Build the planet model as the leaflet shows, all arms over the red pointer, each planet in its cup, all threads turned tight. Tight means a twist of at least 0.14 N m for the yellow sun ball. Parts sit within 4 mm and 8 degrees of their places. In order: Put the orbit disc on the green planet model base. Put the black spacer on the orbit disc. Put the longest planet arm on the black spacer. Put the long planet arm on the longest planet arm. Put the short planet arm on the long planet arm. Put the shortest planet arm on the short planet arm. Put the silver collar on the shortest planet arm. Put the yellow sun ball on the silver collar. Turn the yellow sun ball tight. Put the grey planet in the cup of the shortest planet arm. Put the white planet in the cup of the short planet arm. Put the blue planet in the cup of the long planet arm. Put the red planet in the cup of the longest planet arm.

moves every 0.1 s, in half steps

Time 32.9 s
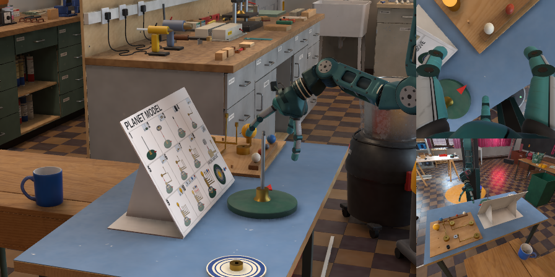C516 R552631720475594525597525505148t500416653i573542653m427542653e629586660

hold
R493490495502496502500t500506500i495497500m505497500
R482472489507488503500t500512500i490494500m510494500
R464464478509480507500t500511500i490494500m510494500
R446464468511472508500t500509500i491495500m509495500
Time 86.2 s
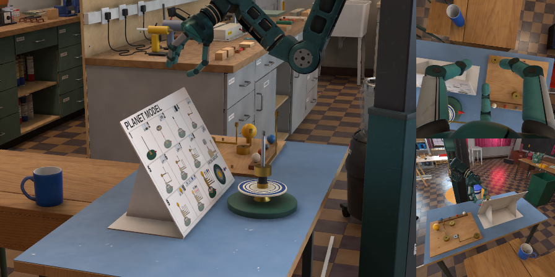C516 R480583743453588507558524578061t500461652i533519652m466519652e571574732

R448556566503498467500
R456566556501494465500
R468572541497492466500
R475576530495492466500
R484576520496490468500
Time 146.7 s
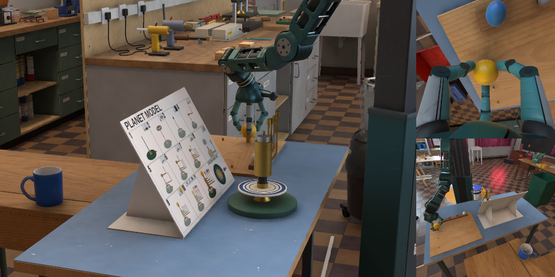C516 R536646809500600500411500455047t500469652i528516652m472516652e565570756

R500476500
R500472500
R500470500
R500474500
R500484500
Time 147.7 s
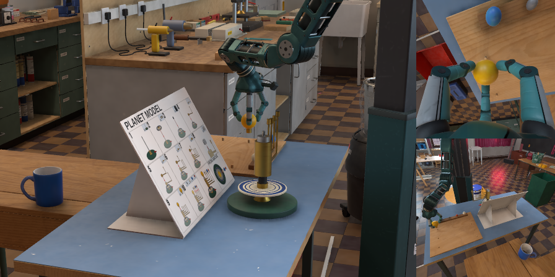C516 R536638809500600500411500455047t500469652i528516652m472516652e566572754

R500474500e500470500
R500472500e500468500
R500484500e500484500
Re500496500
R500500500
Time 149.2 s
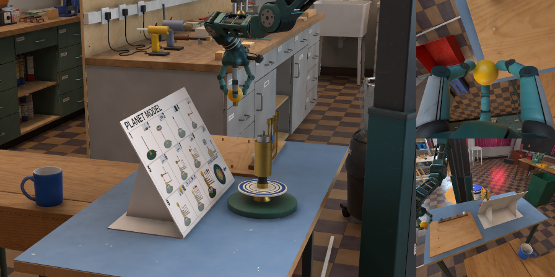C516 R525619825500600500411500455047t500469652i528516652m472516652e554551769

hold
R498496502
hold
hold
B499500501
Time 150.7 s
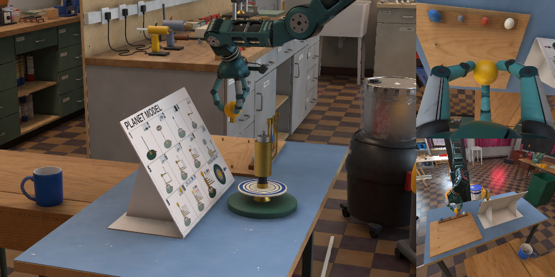C516 R522618760500600500434500425047t500469652i528516652m472516652e567549723

B455495559
B463496547
R497502503 B474497532
B485497516
R495504509
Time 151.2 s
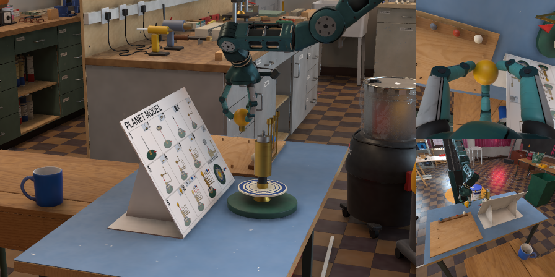C516 R527618738500600500445500416047t500469652i528516652m472516652e579550704

hold
hold
hold
R503498497
hold
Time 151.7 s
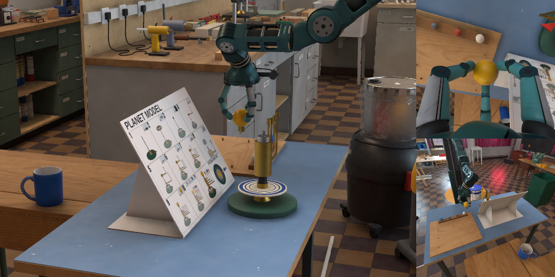C516 R527618739500600500445500417047t500469652i528516652m472516652e579549705

hold
hold
hold
B500500500 E495500
E474500
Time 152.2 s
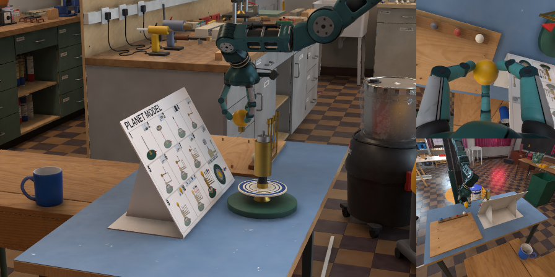C516 R527618739500600500445500417047t500469652i528516652m472516652e579549705

E442500
E412500
E397500
Rt500508498i489493495m511495496 E402500
E427500
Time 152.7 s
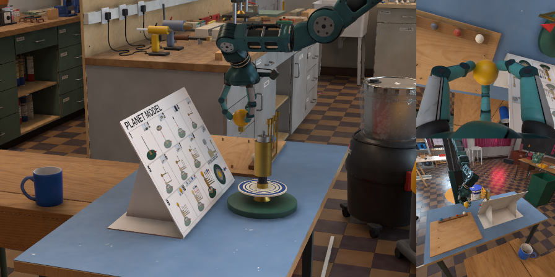C516 R527618739500600500445500417047t500469652i527516652m472516652e579549705

hold
hold
hold
hold
hold
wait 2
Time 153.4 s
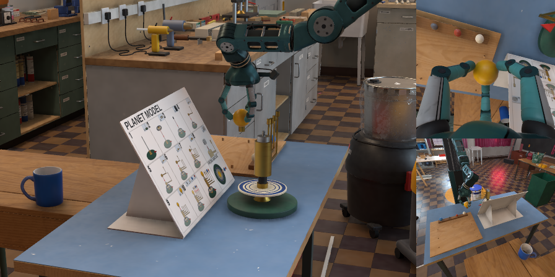C516 R527618739500600500445500417047t500469653i527516652m472516652e579549705

R500478492500488500500
R500456484500476500500
R503448470500468500500
R504448460500464500500
R503452454500462500500
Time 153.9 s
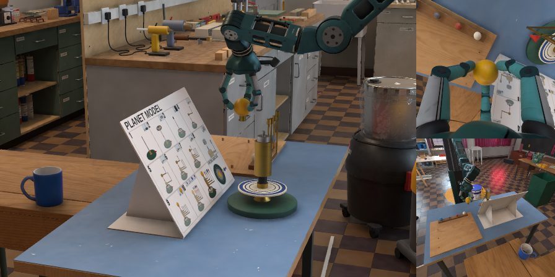C516 R527608733500600500465500406047t500469653i527516652m472516652e585556700

R502458450498462499500
R504462450498462499500
R504466450500462500500
R503470448500462500500
R505472447498462500500
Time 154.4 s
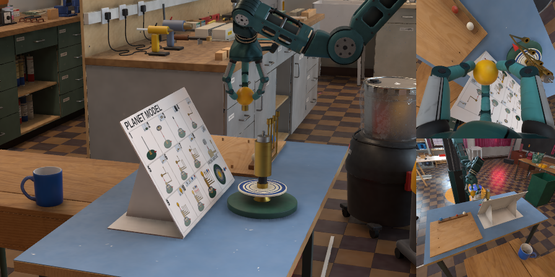C516 R528598719500600500501500400047t500469653i527516652m472516652e590562693

R505472447498462500500
R507476447500462498500
R506478445500462498500
R507480447498464500500
R507482447498464500500
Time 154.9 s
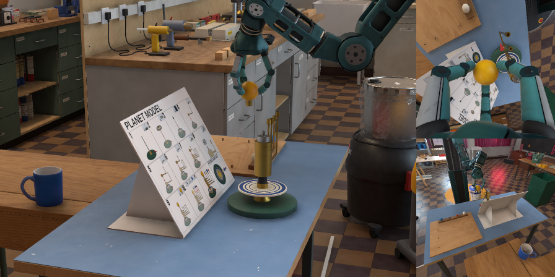C516 R530591704500600499536499407047t500469653i527516652m472516652e594565687

R509484446500462498500
R509486446500462500500i490493496m511495496
R507488447498462500500
R509490446498462499500
R511492446500462498500
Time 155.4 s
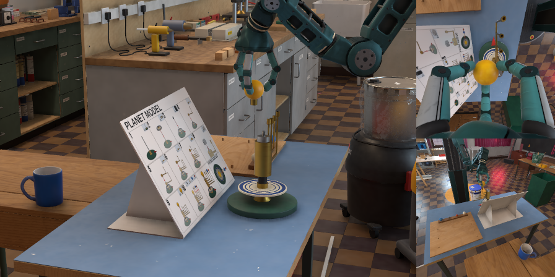C516 R532587689501600499567498426047t500469653i527516652m472516652e598567682

R511496446500462500500
R511500446498462500500
R511506448498462500500
R512512449498462500500
R513522453498462499500
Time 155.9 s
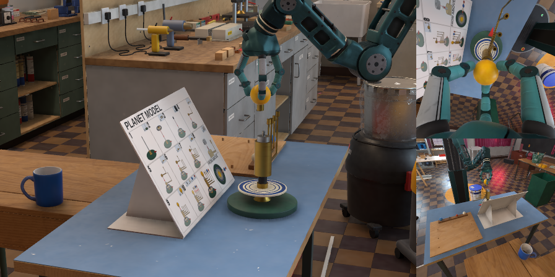C516 R536588675501600499589499455047t500469653i527516652m472516652e603569678

R512532458500464498500
R507536469500472500500
R504534484498480500500
R500520494498488500500
hold
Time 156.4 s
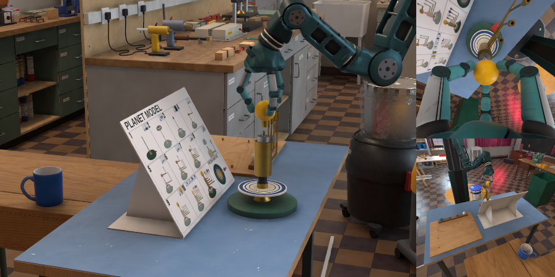C516 R538596668502600499597498477047t500469653i527516652m472516652e608572678

hold
Ri490493496m511495496
Ri490493496m511495496
R500504502i490493496m511495496
R499510504i490493496m511495496
R499514502i490493496m511495496
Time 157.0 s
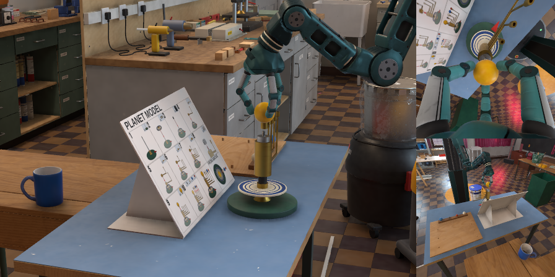C516 R537598668502600499597498477047t500469653i527516652m472516652e609572678

R498512500i490493496m511495496
R500512500i490493496m511495496
R500510500i490493496m511495496
R500506500i490493496m511495496
Ri490493496m511495496
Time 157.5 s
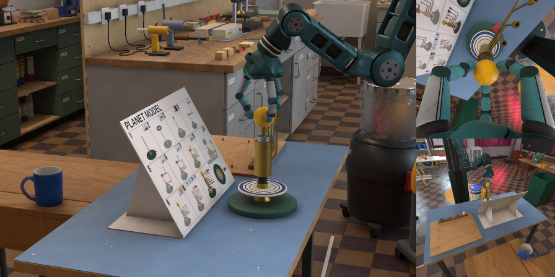C516 R537600668502600499597498477047t500469653i527516652m472516652e610573678

Ri490493496m511495496
Ri490493496m511495496
Ri490493496m511495496
R502502500i490493496m511495496
R500504500500504500500i490493496m511495496
R500504500500528500500i490493496m510495496
R500502500500552500500i490492497m511495497
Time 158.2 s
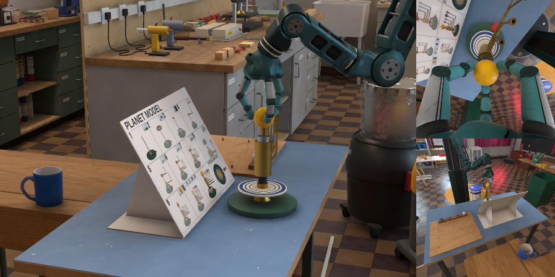C516 R537601668502600499593498464047t500469653i527516652m472516651e610573678

R500502500502562500500i490493497m511495497
R500502500502564500500i490493497m511495497
R500502500501564498500i490493496m511495496
R500502500501564498500i490492496
R500502498501564498500i490492496
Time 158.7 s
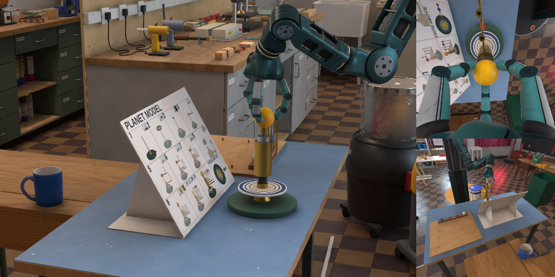C516 R537601668501600499556498417047t500469653i528516652m472516651e604570674

R500502500502560500500i490492496m511495497
R498502500502538500500i490492496m510495497
Ri490492496m510495497
Ri490492496m510495497
Ri490492496m510495497
Rt500506498i493494498m508496498
Rt500502499i497498499m503499499
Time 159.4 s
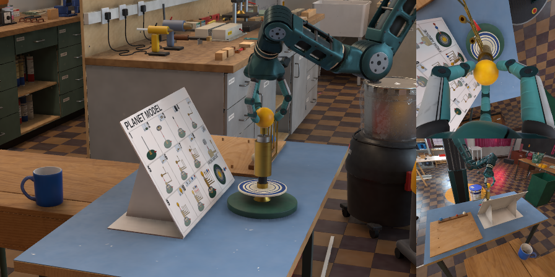C516 R537601668501600499535499406049t500468652i529516652m471517651e600567672

Rt500499500i501500500m499500500
Rt500499500m499501500
Rt500498500i501501500m498501500
Rt500497500i502501500m498501500
Rt500493500i505503500m495503500
Rt500492500i508505500m493504501
Ri506503500m495503501
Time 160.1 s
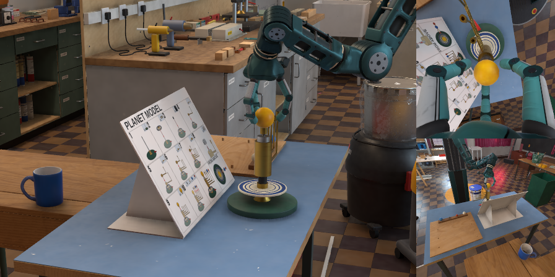C516 R537601668502600499536499407064t500460653i535520652m465520652e600567672

hold
R500500500500494500500
R500500500498464500500
R502500500498432500500
R502500500498416500500
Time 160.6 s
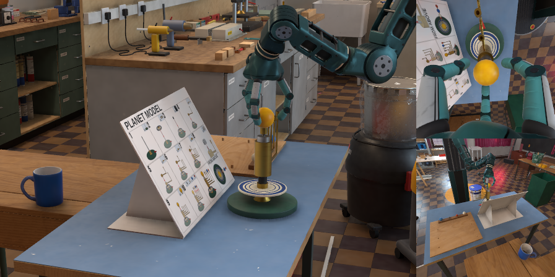C516 R537601668502600499565498424067t500458653i537521652m464521653e604569673

R500500500498414500500
R500500502499414502500
R502500501499422502500
R510498498498452500500
R520498499
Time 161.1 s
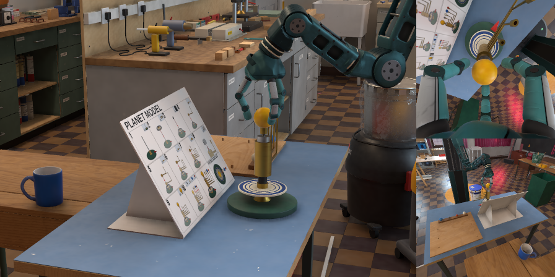C516 R538601668502600499597498477067t500458653i537521652m464521653e611573678

R536498518500498500500
R548500535
R562502523
R569500495t500505499
R555500459t500507499
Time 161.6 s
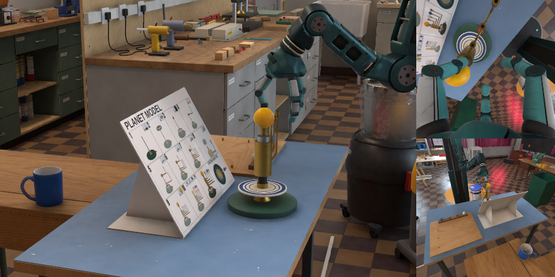C516 R553601672502600499597498477069t500456653i537521652m464521653e622577681

R530500430
R488500422t500502500
R455502437t500499500
R433502474t500496501
R431502512t500495501
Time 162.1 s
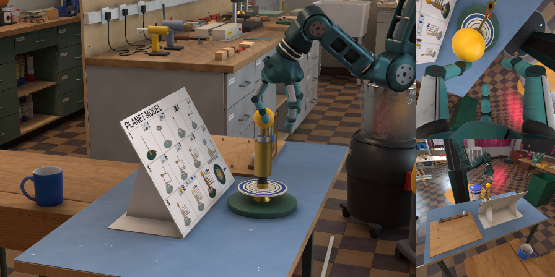C516 R545601658502600499597498478065t500462652i537521652m464521653e617575676

R450500546t500495501
R476498568t500495501
R514500569t500498500
R543500555t500501500
R562500523
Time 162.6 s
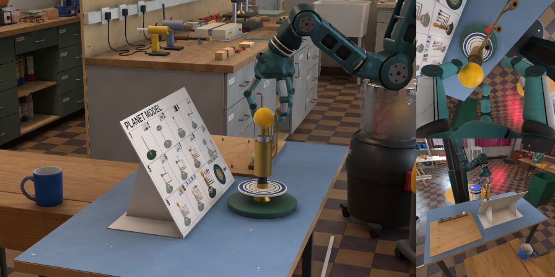C516 R546601673502600499597498477071t500453653i537521652m464521653e616575680

R566500493t500505499
R553500457
R528500431t500507499
R486500423
R455502439
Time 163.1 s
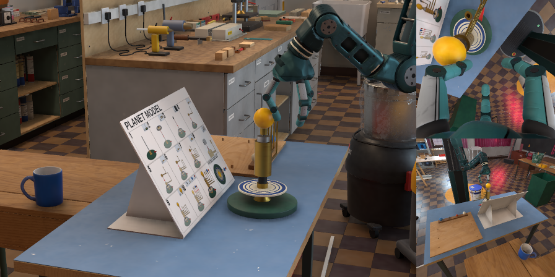C516 R553601661502600499597498477064t500464651i537521652m464521653e623577679

R435502471t500496501
R428500508t500494501
R445498545t500493501
R474498569t500493501
R512500571t500497501
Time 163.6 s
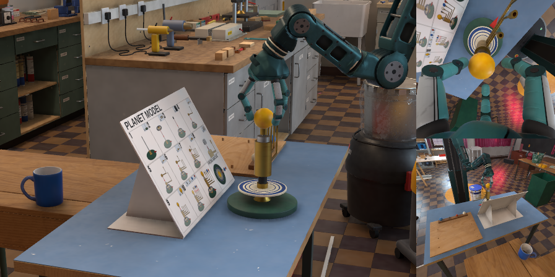C516 R540601668502600499597497478070t500455653i537521652m464521653e612574678

R541500556
R559500522t500502500
R565500489
R551500458t500505499
R526500431t500506499
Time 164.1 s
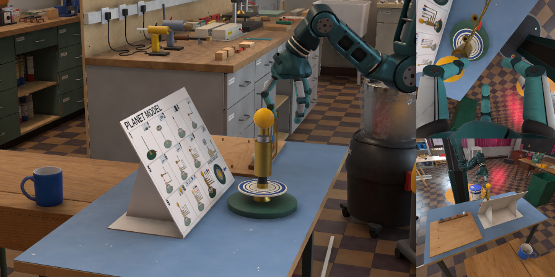C516 R554601671502600500597498476068t500457653i537521652m464521653e624577681

R486500423t500503500
R454500435t500498500
R432500470t500496501
R427500506t500493501
R445500545t500493501
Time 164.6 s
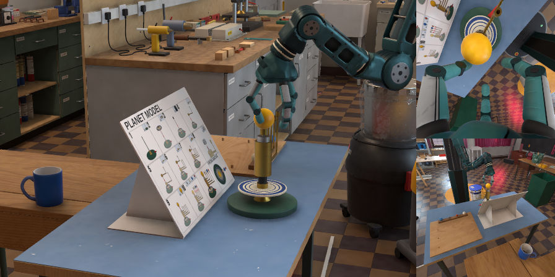C516 R542601659502600499597498478066t500460652i537521652m464521653e615574676

R472500569t500493501
R510500572
R535498557
R530498529t500502500
Rt500503500
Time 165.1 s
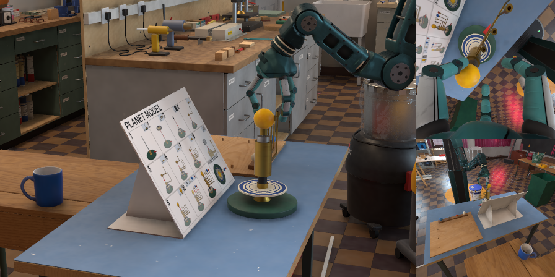C516 R546601674502600499597498477070t500455653i537521652m464521653e617575681

Rt500503500
hold
hold
Rt500502499
R517500495
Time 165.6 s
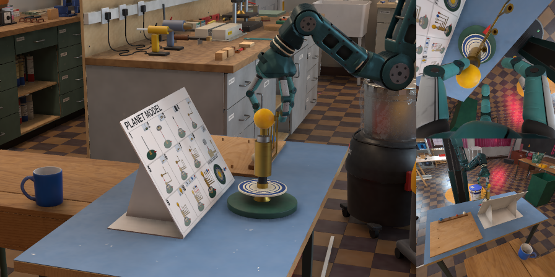C516 R545601673502600499597498477068t500457653i537521652m464521653e617575681

R546500488
R556500469
R541500442
R508500428t500502500
R469500429t500498501
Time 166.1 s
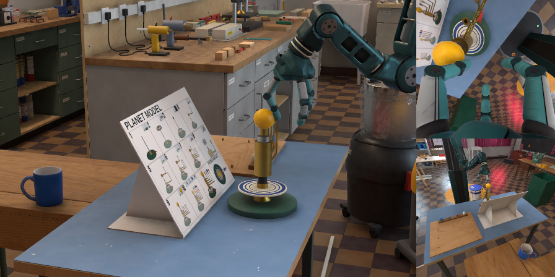C516 R555601665502600499597498476065t500462651i537521652m464521653e624577679

R443502455t500497501
R430502491t500495501
R437500529t500493501
R459498558t500493501
R494500572t500495501
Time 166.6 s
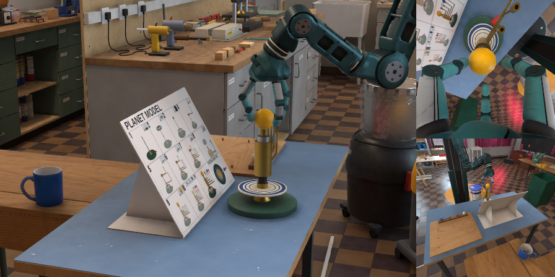C516 R540601663502600499597498478069t500456653i537521652m464521653e612573677

R528500567
R552500540t500501500
R566500506t500503500
R559500474t500504500
R539500442t500507500
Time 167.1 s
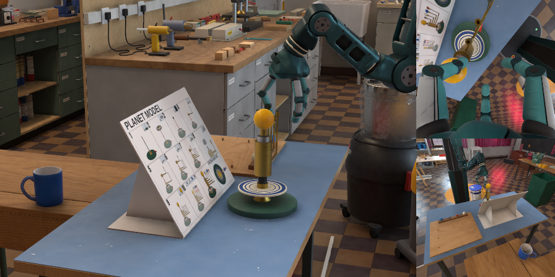C516 R554601671502600500597498476068t500457653i537521652m464521653e624577681

R506500426t500505500
R469502428
R442502453t500497500
R427500490t500495500
R435498527t500493500
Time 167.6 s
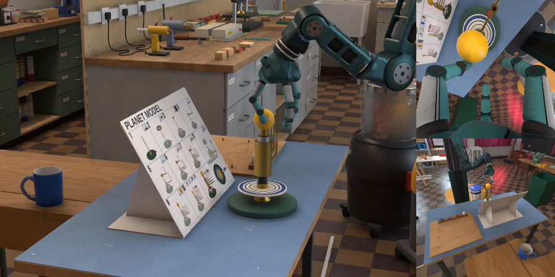C516 R544601659502600499597498478065t500462652i537521652m464521653e616574676

R457498558t500493500
R492500572t500495500
R528500567t500499500
R552498540t500501500
R566500506t500503500
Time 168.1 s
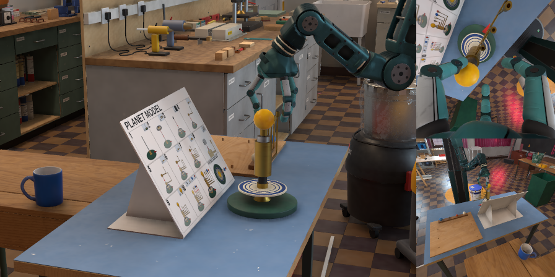C516 R546601673502600499597498477071t500453652i537521652m464521653e618576681

R557502473
R537502443t500505500
R506500426t500504500
R469500429t500499501
R442502453
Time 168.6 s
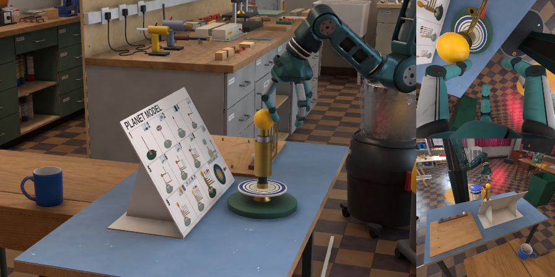C516 R553601661502600499597498477064t500463652i537521652m464521653e622576678

R427502488t500495501
R435500527t500493501
R457498558t500492501
R490498573t500494501
R526500568
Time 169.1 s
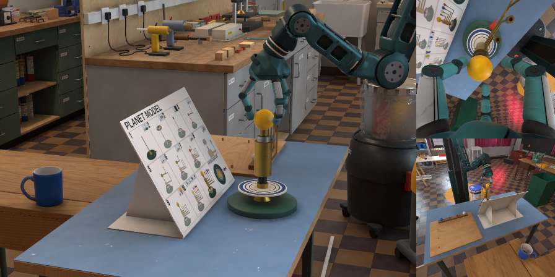C516 R541601667502600499597497478070t500454653i537521652m464521653e613574678

R552500540t500501500
R566500506t500502500
R559500472t500504500
R539502442t500506499
R506502426t500507499
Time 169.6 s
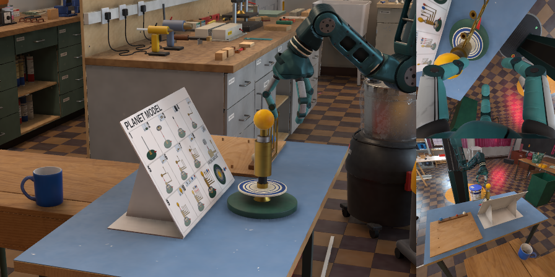C516 R555601670502600500597498475069t500456653i537521652m464521653e625577681

R469502421
R441502447
R426500484t500495501
R435500527t500494501
R458498560t500494501
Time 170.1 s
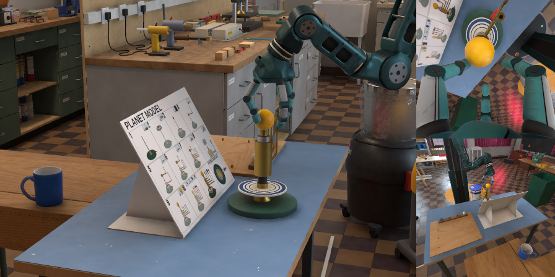C516 R541601661502600499597498478067t500458652i537521652m464521653e614574676

R475502562
R481510538
R482510511t500501500
Rt500502500
hold
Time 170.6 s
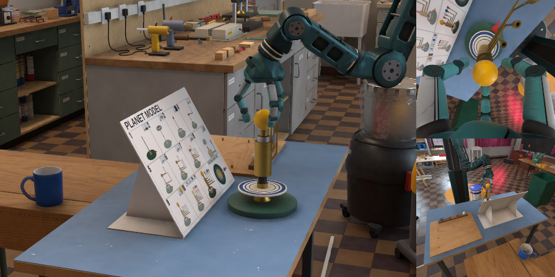C516 R537603668502600499597498477068t500457653i537521652m464521653e611573678

hold
hold
hold
hold
hold
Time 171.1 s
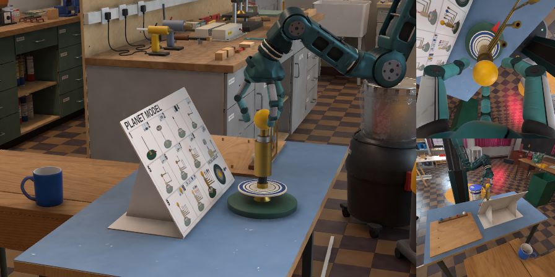C516 R537602668502600499597498477068t500457653i537521652m464521653e611573678

hold
Rt500506500i495497500m505497500
Rt500512500i491495500m510494500
Rt500513500i490494500m511494500
Rt500513500i490494500m511494500
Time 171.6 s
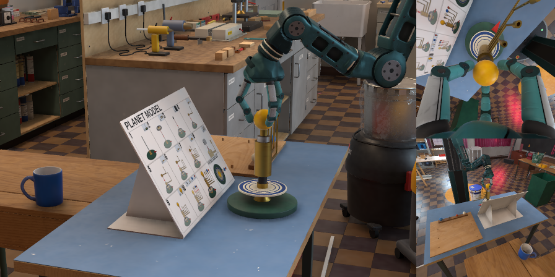C516 R537602668502600499597498477049t500468653i529517652m471517653e611573678

Rt500502499i496498500m501499499
Rt500508497i492496497m510494496
Rt500515493i483490492m519489491
Rt500521491i478487489m524486488
R502498500500512500500t500520492
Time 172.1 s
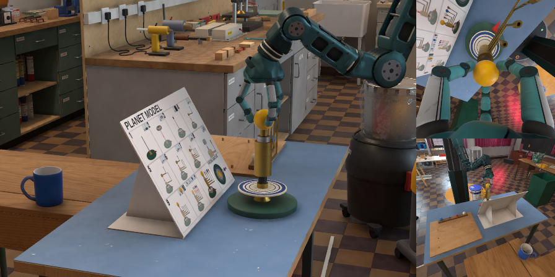C516 R537603668502600499597498476046t500469652i527516652m473516652e611573678

R502498500500534500500
R500498500500548500500
R502498500502554500500
R502498500502554500500
R502498500502554500500
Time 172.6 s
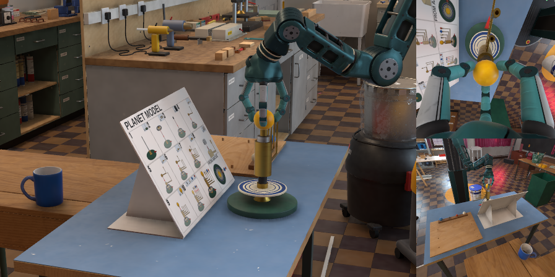C516 R537603668502600499580498441046t500469652i527516652m473516652e608572676

R502498500502556500500
R502498500502558500500
R502498500500558500500
R500498500500556498500
R500500500501544498500
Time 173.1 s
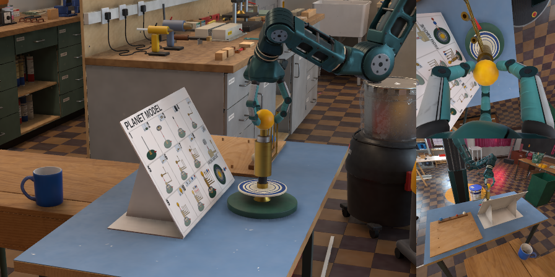C516 R537602668502600499538498407046t500469652i527516652m473516652e602568672

R502500500502522500500
hold
hold
R500498502t500510497i489494496m512493496
R500496502t500501500i500500501m501500500
R500496502500504500500t500499500i501500500m499500500
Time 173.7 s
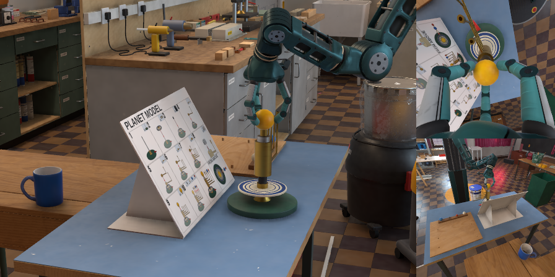C516 R537602668502600499534499406047t500469653i528516652m472516652e601568672

Rt500498500i501501500m499501500
Rt500498499i501501499m499501499
R500500500t500497500i502501500m499501500
Rt500492500i507504500m493504500
Rt500489500i509505500m490506500
